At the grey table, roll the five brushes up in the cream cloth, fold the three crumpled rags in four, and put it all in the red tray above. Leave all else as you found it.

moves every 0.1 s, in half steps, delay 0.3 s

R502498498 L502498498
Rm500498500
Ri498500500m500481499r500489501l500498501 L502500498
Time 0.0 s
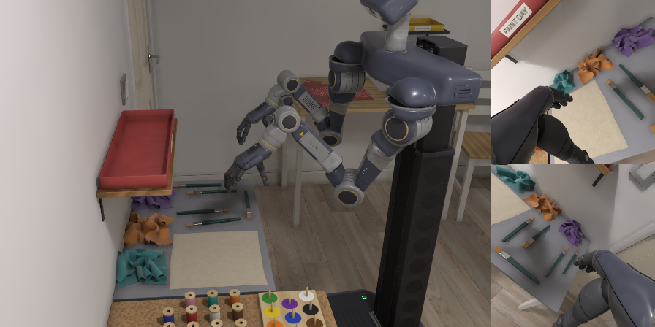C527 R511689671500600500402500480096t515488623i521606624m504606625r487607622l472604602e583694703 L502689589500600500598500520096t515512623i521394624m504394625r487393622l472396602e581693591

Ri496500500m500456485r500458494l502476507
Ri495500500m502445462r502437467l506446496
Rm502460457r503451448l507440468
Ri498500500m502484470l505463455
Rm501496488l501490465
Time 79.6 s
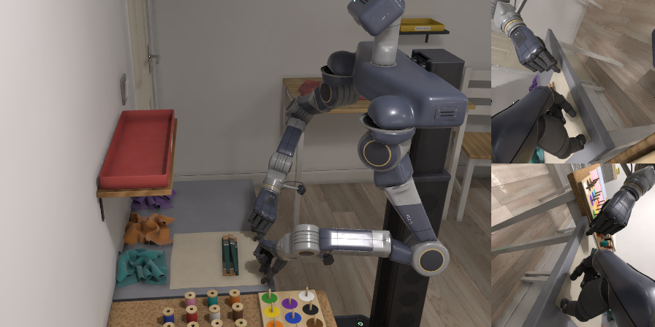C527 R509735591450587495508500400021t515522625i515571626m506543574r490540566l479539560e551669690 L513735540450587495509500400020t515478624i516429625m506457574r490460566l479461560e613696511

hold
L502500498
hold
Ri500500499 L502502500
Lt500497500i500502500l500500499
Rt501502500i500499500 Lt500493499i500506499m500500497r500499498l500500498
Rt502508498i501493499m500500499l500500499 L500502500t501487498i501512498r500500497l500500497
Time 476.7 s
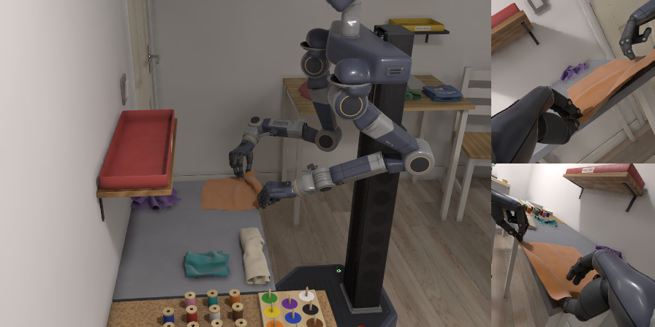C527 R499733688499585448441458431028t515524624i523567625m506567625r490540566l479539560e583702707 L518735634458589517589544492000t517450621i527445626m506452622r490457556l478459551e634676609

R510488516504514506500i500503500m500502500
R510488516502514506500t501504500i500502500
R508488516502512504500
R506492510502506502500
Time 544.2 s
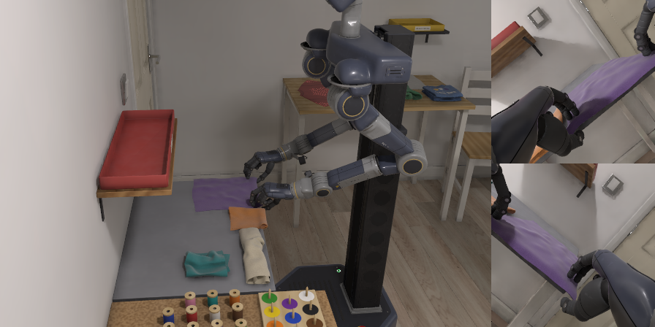C527 R508738692446583484421444475033t515523625i523572625m506571625r490540566l478539559e624676704 L513738639444583507582556490014t516463621i523435624m506433624r490460563l478461558e631679614

R504498500t499500501i500497501m500497501r500500501l500500501 Lt500496499i500505499m500505499r500500497l500500498
R504498500t500502500i500496500m500496500 L504498500t500496499i500505499m500504500l500500498
R502496500t500504500i500495500m500495500 Lt500495499i499505499m500505499r500499497l500500498
R502496500t500502500i500497500m500498500 L502498502t500494499i499506499m500505499l500499498
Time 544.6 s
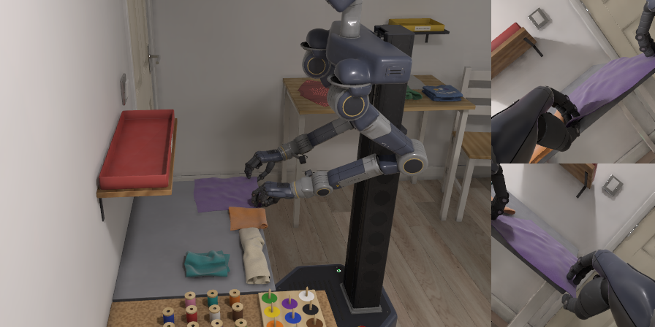C527 R509738692447583484421444475024t515528624i523568625m506567625r490540566l479539559e624676704 L514737639444583507582556490000t517455619i523440623m506440622r490460561l479460555e632679614

R502496500t500505499i500497499m500498499r500500499l500500499 L502498502t500493498i499507498m500506498
Rt500501500i500498500m500498500r499500500l500500501 L502498500r499499499l500499499
R502498500t500502500m500499500r499500500l501500500 Lt500492497i499508498m500506498l500499499
R502498500t501507498i499496499m500496499r500500498l500500499 L500498500r500499499
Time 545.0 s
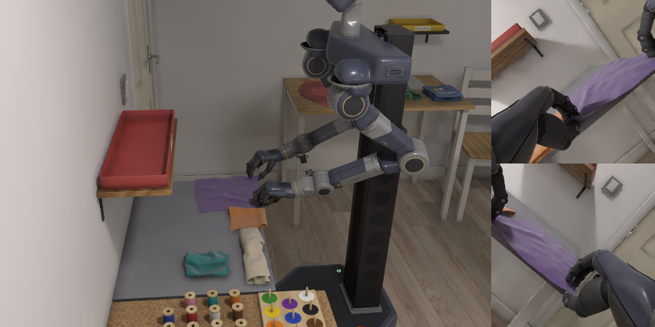C527 R510737692446583484421444475017t515531624i524563625m506562625r490540566l479539559e625675703 L514737639444583507582556490000t517454620i523441624m506442623r490459557l479459552e633678615

R500498500t500503500i500495500m500496500r501500500l501500500 Lr500498499
R500498500t499502501l500500501 L500498500t500491496i499509497m499506498
Ri501497501m500497501r500500501l500500501 L500496500t500490496
R500498500t500503500i500495500m500496500 Lm499506498
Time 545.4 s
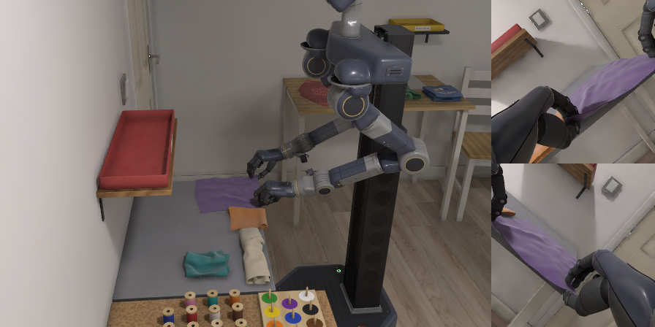C527 R510736692446583484421444475008t516536623i523559625m506559624r490540565l479539559e625675703 L515736639444583507582556490000t517455621i523442625m507444623r490458556l478458551e633678615

Rt500505500i500494500m500495500
Rt500505500i500494500m500495500 Li499509497
Rt500504500i500494499m500495500 Lm500505498
Rt500506500m500495500 Lt500489496
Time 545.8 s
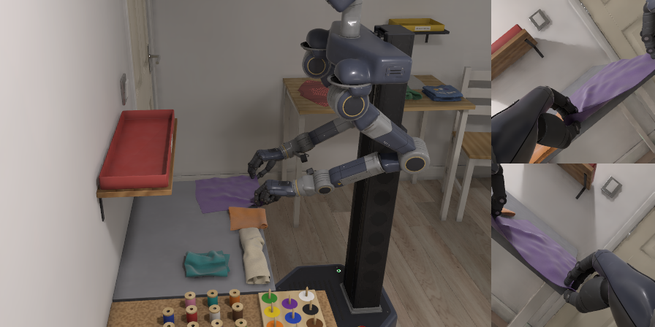C527 R510736692446583484421444475004t515537624i524555626m506556625r490540566l479539560e625674704 L515736639444583507582556490000t517455621i523442625m506445623r490457556l478458551e633677615

Rt500507499i499495498m500495499 Li498509497
Ri499497499m500498499 Lm500506497
Rt501513495i497493497m500494496r500500499l500500499 Lt500489495i498510496
Rt502521491i496489495m499490494r500500497l501500497 Lt500488495
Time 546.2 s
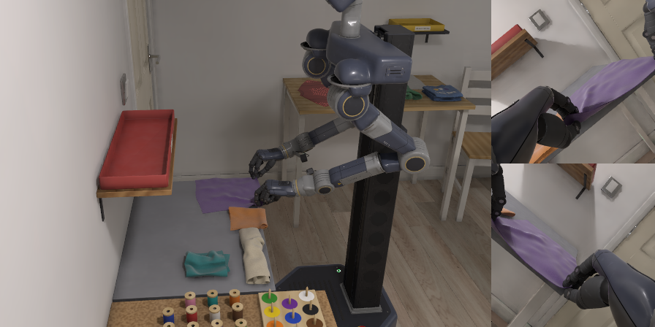C527 R510736692446583484421444475000t515539626i525551626m506551626r490540566l479539560e625674704 L515736639444583507582556490000t517455621i524443625m506446623r490457556l478458551e633677615

Rt503525489i496487495m498488493
Ri496488495r500500497l501501497
Rr500500497l501500497
Rr500500497l500500498
Rr500500497l500500498
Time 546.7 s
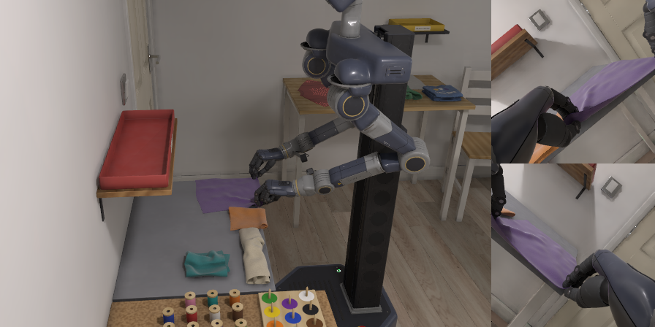C527 R510736692446583484421444475000t515541625i525549625m507550626r490540563l479539557e625674704 L515736639444583507582556490000t517454621i524443625m506446624r490457556l478458551e633677615

Rr500501497l500500498
Rl500501498
Rr500501498l500501498
hold
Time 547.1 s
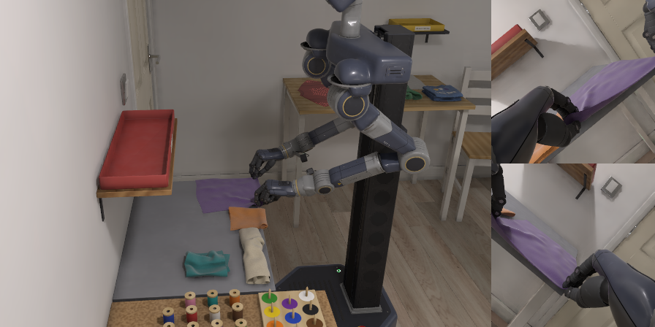C527 R510736692446583484421444475000t515541625i524548625m507550626r490540560l479540554e625674704 L515736639444583507582556490000t517454621i524443625m506446624r490457556l478458551e633677615

Rr499501499l500501499
Rl500501499
Rr500501499 Le500496516
Rr500501499
Rr500502499 Le500494522
hold
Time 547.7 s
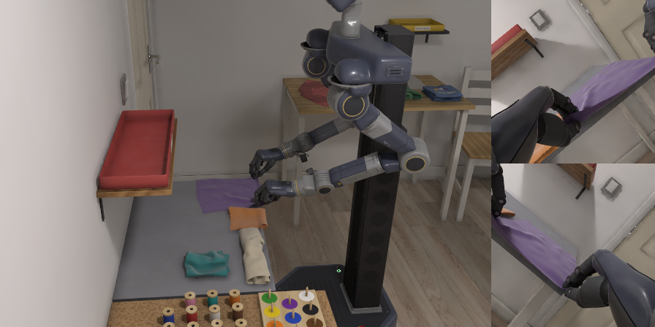C527 R510736692446583484421444475000t515541625i524548625m507550626r490541557l478542551e625674704 L515736639444583507582556490000t517454621i524443625m506446624r490457556l478458551e633677615

Le500496520
R498498500500498498500 L498498500500500498500
R490488500502492494500 L492490498498498494500
R482478500504486490500 L486482498498496490500
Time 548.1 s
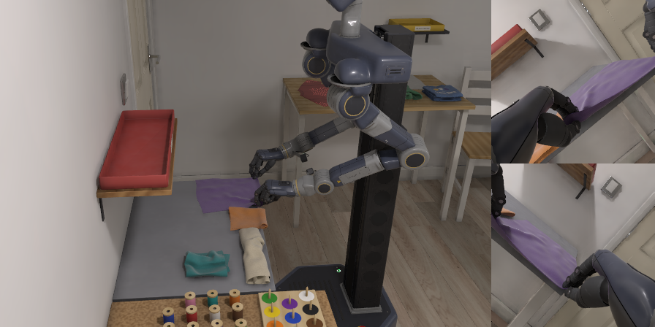C527 R510736692446583484421444475000t515541625i524548625m507550626r490543556l478542551e625674703 L515736639444583507582556490000t517454621i524443625m506446624r490457556l478458551e633676620

R480474496504486490500e480514622 L486482498500496488500
R482474496502490494500e478512566 L488484500500498490500
R484478496502492494500e488512504 L488486498498498492500i498510497
R486480496504490492500e490518458 L488486494498498492500
